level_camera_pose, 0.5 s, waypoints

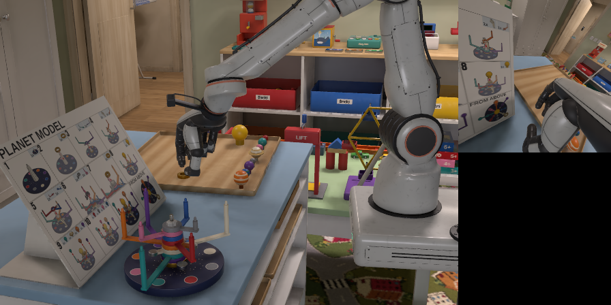R -120 514 1324, -17 98 -6, -32 0 95, 25, tips 23 34 155, 24 100 156, 9 62 105, -14 57 94, -30 56 85. Base. Camera 590, -1 33 94, 100 2 0
R470628581483598494468500595025t500500500i500500500m500500500r500500500l500500500 B500500500

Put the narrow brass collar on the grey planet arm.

R465637618475597493477501597026t500499499l500500499
